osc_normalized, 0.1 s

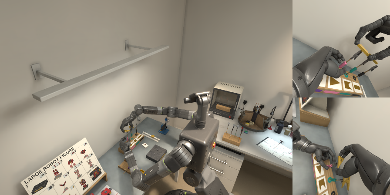R 611 17 945, 2 2 -100, 67 74 2, 44, tips 15 17 124, 24 76 125, 6 76 125, -10 40 66, -21 39 60. L 611 23 847, 28 -95 -16, -96 -29 -1, 22, tips 15 -28 124, 24 -65 125, 6 -66 125, -10 -40 66, -22 -39 59. Base. Camera -230 941 1961, 50 -72 -48, -82 -57 0

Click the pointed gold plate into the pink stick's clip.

[0.000, 0.000, 0.000, 0.000, 0.000, 0.000, 0.14, 0.000, -0.028, 0.000, 0.000, 0.000, 0.000, 0.006, 0.027, 0.001, 0.000, 0.000, 0.000, 0.000, 0.000, 0.000, 0.000, 0.000, 0.000, 0.000, 0.000, 0.000, 0.53, 0.000, 0.000, 0.000, 0.000, 0.000, 0.000, 0.000, 0.000, 0.000, 0.000, 0.000, 0.000, 0.000, 0.000, 0.000, 0.000, 0.000, 0.000]
